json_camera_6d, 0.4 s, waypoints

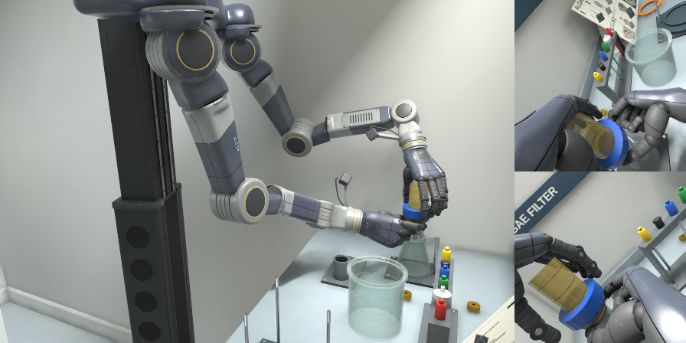R 394 128 1003, 91 3 41, 39 24 -89, 21, tips 15 22 124, 15 71 125, 6 45 63, -10 43 56, -22 41 51. L 395 85 994, 4 96 28, -13 -27 95, 80, tips 16 1 125, 21 -94 126, 4 -94 125, -12 -94 122, -28 -95 107. Base. Camera 555, -4 -96 -28
{"right": {"position": [0.394, 0.128, 1.003], "rotation": [0.126, -0.970, -0.206, 0.393, 0.240, -0.888], "gripper": 0.021, "thumb": [0.015, 0.022, 0.124], "index": [0.015, 0.071, 0.125], "middle": [0.006, 0.045, 0.063], "ring": [-0.010, 0.043, 0.056], "little": [-0.022, 0.041, 0.051]}, "left": {"position": [0.395, 0.085, 0.994], "rotation": [-0.990, 0.076, -0.117, -0.133, -0.269, 0.954], "gripper": 0.080, "thumb": [0.016, 0.001, 0.125], "index": [0.021, -0.094, 0.126], "middle": [0.004, -0.094, 0.125], "ring": [-0.012, -0.094, 0.122], "little": [-0.028, -0.095, 0.107]}, "base": [0.000, 0.000, 0.000]}

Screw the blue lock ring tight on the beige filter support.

{"right": {"position": [0.395, 0.128, 1.002], "rotation": [0.127, -0.970, -0.207, 0.392, 0.240, -0.888], "gripper": 0.005, "thumb": [0.017, 0.038, 0.121], "index": [0.017, 0.058, 0.122], "middle": [0.006, 0.045, 0.063], "ring": [-0.010, 0.043, 0.056], "little": [-0.022, 0.042, 0.051]}, "left": {"position": [0.395, 0.086, 0.990], "rotation": [-0.542, 0.251, -0.802, -0.839, -0.120, 0.530], "gripper": 0.080, "thumb": [0.015, 0.001, 0.125], "index": [0.021, -0.095, 0.126], "middle": [0.004, -0.095, 0.125], "ring": [-0.012, -0.095, 0.122], "little": [-0.028, -0.096, 0.107]}, "base": [0.000, 0.000, 0.000]}
